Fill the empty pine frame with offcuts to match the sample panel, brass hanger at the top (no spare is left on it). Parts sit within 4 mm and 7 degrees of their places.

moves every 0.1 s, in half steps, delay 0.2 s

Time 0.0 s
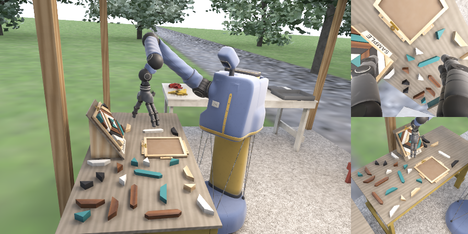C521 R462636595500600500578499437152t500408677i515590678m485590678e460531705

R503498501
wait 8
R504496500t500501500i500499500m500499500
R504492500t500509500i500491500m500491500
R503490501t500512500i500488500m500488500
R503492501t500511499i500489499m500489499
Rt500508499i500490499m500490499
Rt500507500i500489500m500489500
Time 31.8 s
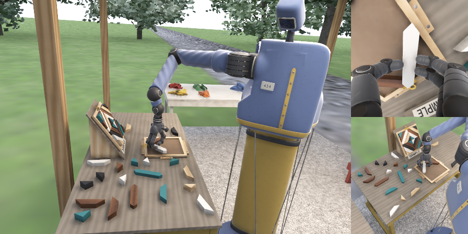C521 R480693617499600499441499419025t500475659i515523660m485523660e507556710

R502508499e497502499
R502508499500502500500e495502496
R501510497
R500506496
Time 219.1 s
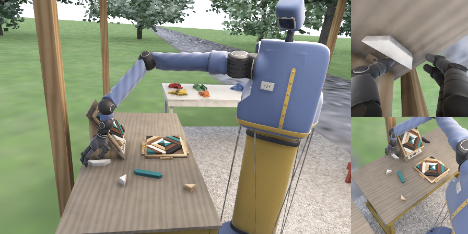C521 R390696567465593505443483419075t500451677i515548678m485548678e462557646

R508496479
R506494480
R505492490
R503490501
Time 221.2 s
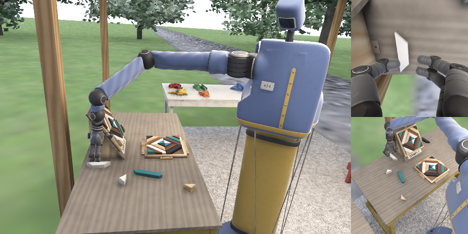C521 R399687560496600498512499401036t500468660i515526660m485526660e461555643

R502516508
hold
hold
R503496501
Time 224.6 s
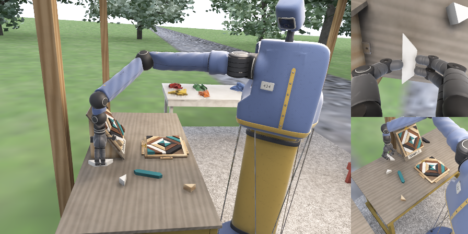C521 R409686552498600500525500403025t500474659i515522660m485522661e459555637

R629498545499480498500
R636498553499478498500
R636498557501478497500
R633496559501478497500
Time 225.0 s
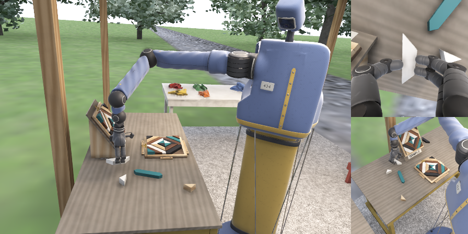C521 R430686559497600500536501407025t500474659i515522660m485522661e464554652

R631498565500478496500
R630498570500476496500e541488571
R628498574501476497500e542488573
R623498577501478497500e547490572
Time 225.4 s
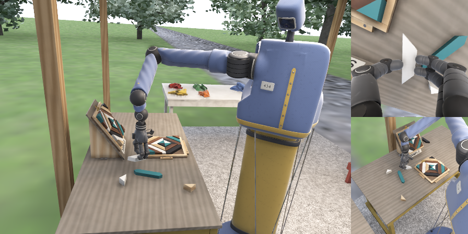C521 R462686573498600500553501415025t500474659i515522660m485522661e471551667

R620498581501478497500
R618498585501478497500
R615496587501478497500
R605496586499480498500e563474576
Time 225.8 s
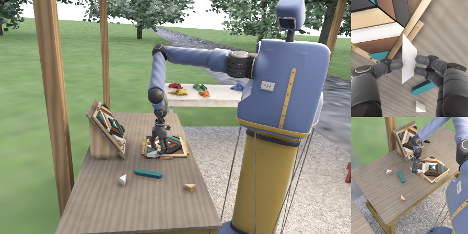C521 R485686588498600500565501424025t500474659i515522660m485522661e480548682

R594498580499482498500e567476574
R578498569499486498500e558476560
R560496555501488497500e547480546
R540498539502492499500
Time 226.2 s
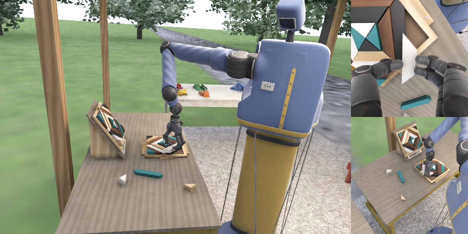C521 R507686606498600500576501434025t500474659i515522660m485522661e492543697

R525500522500496500500
R514508510
R507514503501498497500
R503514501
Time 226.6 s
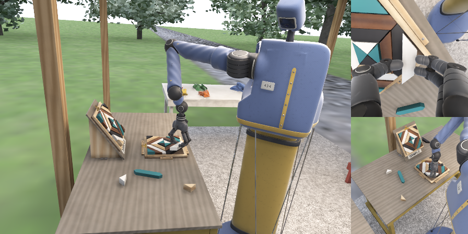C521 R516687615499600500580501439025t500474659i515522660m485522661e500539704

R502508499500500500500
R502502499
hold
hold
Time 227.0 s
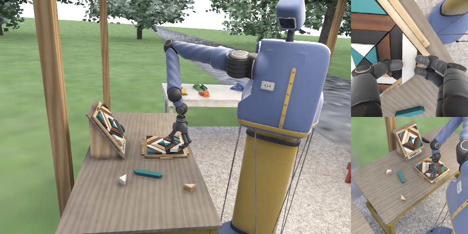C521 R517690616500600500580500440025t500474659i515522660m485522661e498540703

hold
hold
R501500497
hold
hold
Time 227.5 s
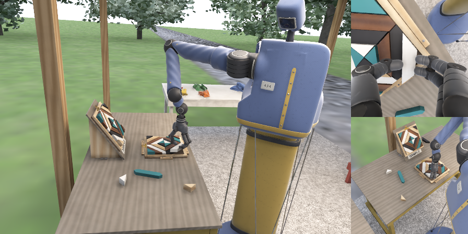C521 R517690616499600500580500440025t500474659i515522660m485522661e498540703

hold
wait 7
R502502499499500498500
R502506499498502497500
R502508499
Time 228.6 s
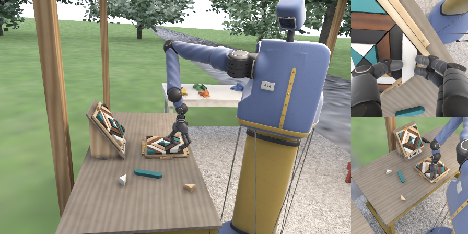C521 R517690615499600500580500440025t500474659i515522660m485522661e498540702

R502508499
R498510501
R498508504e506504506
R499508503e506504506
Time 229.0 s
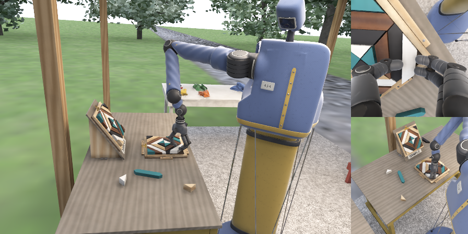C521 R517692615501600499579499439025t500474659i515522660m485522661e498540702

R500508500e500502500
R502508499e495504496
R502510499e500504500
R503508498
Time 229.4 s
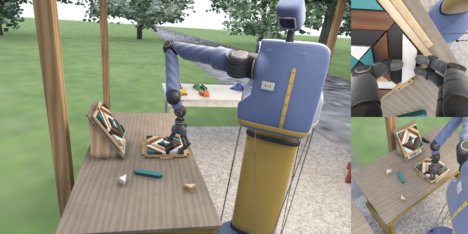C521 R516695616501600499579499439025t500474659i515522660m485522661e497541702

hold
hold
hold
Rt500508497i500494498m500494498
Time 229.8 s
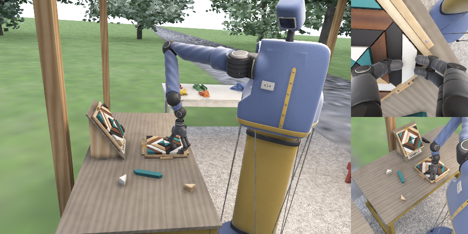C521 R516697616501600499579499439025t500474659i515522660m485522660e496542701

R502496499t500503499i500498499m500498499
R502492499t500499500i500501500m500501500
R502488499t500497500i500502500m500502500
Rt500496500i500504500m500504500
Rt500498500i500504500m500504500
hold
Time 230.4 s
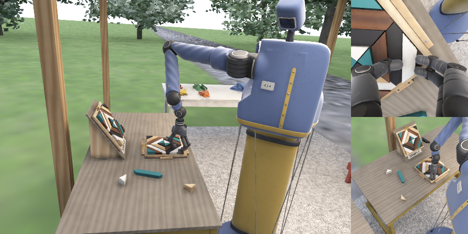C521 R516695616501600499579499439027t500473659i515522660m485522660e497541701

Rt500501500
R502496499
R502488499e505490504
R502472499e506476506
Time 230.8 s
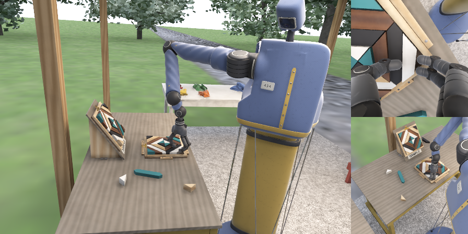C521 R516695616501600499579499439032t500471659i515526660m485526660e497541701

R502456499e506460506
R503448501e505450504
R503450501e505454504
R502458499e506460506
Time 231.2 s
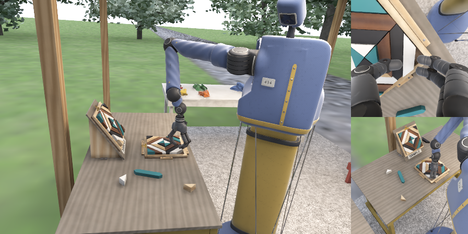C521 R516688616501600499579499439032t500472659i515526660m485526660e498537702

R502472499e496468498
hold
hold
hold
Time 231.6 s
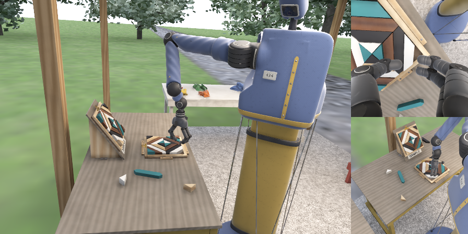C521 R516681616501600499579499439032t500472659i515526660m485526660e497528702

hold
hold
R502496496t500501499i500499499m500499499
R504498491t500504498i500497499m500497499
R506498480500504500500t500504500i500497500m500497500
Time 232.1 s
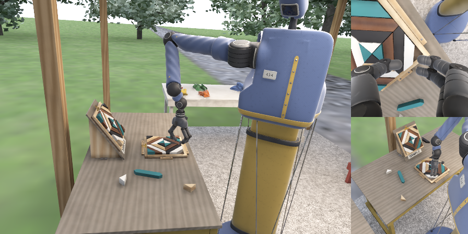C521 R516681616501600499579499439032t500472659i515526660m485526660e497528701

R507498465500508500500t500502499i500498499m500498499
R511498442501514502500t500505498i500496498m500496498
R514498421501520502500t500499500i500499500m500499500
R517498405500522500500t500502500i500497500m500497500
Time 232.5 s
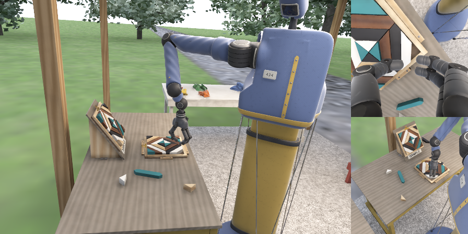C521 R517681612501600499578498437026t500475658i515524660m485524660e493529698

R519498394500524500500t500498502i500501502m500501502
R520498391502524499500t500499501i500501501m500501501
R521496393502526499500
R520496396501526502500
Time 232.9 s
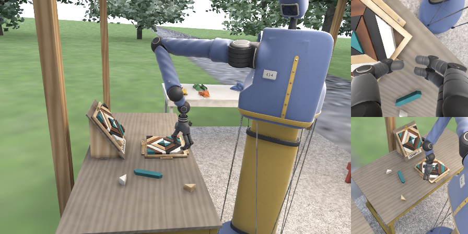C521 R520681593500600499566499425022t500477658i515521659m485521659e476537675

R522498395501526502500
R521498393500524500500e458522359
R521498389500526500500e465520359
R521496381501528502500e476538367
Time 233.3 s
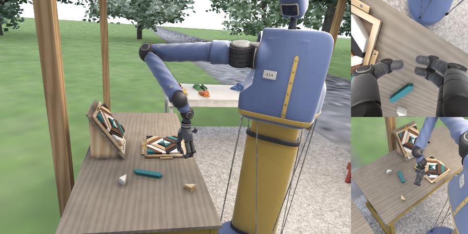C521 R524681570500600499551499414025t500476659i515523660m485523660e461546644

R527498375501530502500e487546365
R526506378500530500500
R522514390500528500500
R518524411500522500500
